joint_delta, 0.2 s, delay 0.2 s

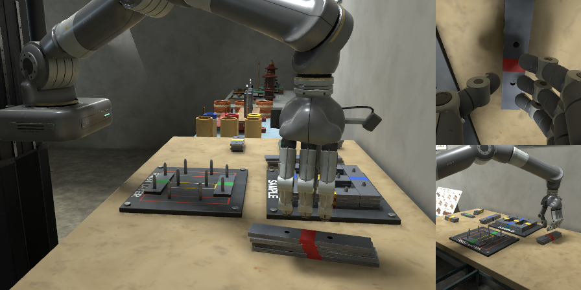R joints 23 60 -13 51 -12 84 42, 702 -356 90, 0 0 -100, -17 -99 0, 21, tips 0 -23 176, 30 21 178, 0 21 178, -30 21 178. Torso joints 772. Base. Camera 633 -977 334, -13 96 -24, 99 13 -1

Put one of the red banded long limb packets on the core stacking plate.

R512541502469508487499499t500500500i500500500m500501500r500501500 B500500500
